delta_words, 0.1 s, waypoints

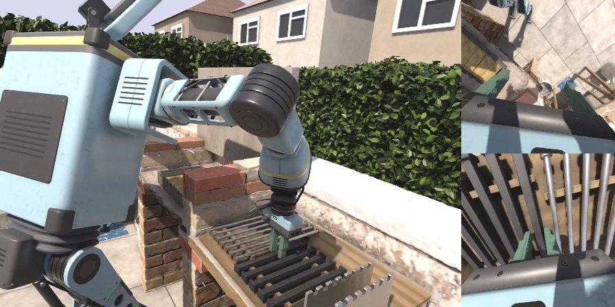R 153 458 685, -1 100 1, -52 -1 86, 26. L -563 106 1219, 0 100 0, -91 0 41, 110. Base. Camera 506, 1 26 97, 100 -5 0

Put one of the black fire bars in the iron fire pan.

R down 5 tipnear 1 ccw 1 L right 1 tipaway 0 B500500500
